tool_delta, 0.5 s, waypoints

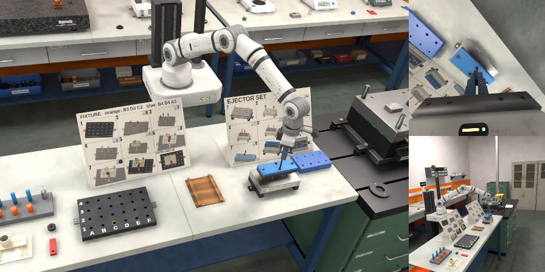R 387 972 1114, 1 100 0, -34 1 -94, 4. Base. Camera 1150, 5 63 78, 100 -8 0

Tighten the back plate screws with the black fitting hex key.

R501500502499500532496 B500500500
